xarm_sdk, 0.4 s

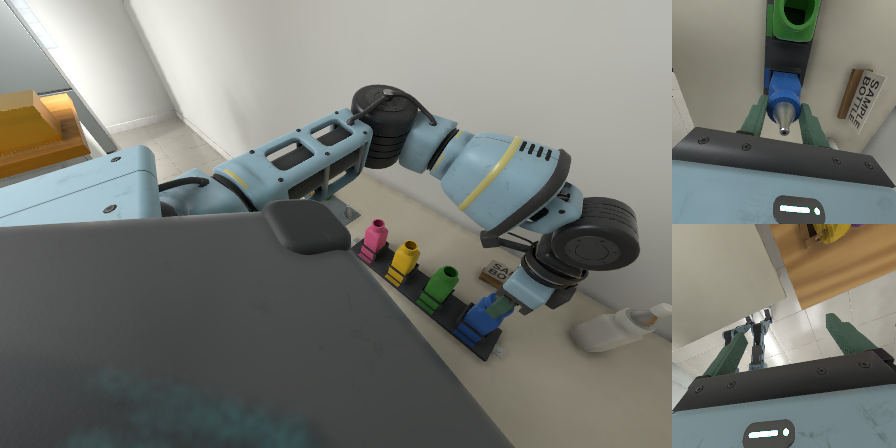R 352 -363 252, 0 -1 -100, 0 -100 1, 110. L 501 61 142, 0 1 -100, 99 10 0, 43. Base. Head 58 47. Camera 133 68 560, 36 59 -73, 85 -52 0
right.set_servo_cartesian([352.2, -362.8, 251.7, 179.7, -0.2, 0.0])
right.set_gripper_position(850)
left.set_servo_cartesian([501.0, 60.7, 141.9, 179.8, -0.8, 95.8])
left.set_gripper_position(331)
base.move(0.0, 0.0, 0.0)
head.move(58.4, 46.5)

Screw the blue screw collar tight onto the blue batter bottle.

right.set_servo_cartesian([352.2, -363.0, 251.1, 179.7, -0.2, 0.0])
left.set_servo_cartesian([500.9, 60.0, 140.0, 180.2, -0.5, 44.5])
left.set_gripper_position(255)
base.move(0.1, 0.0, 0.0)
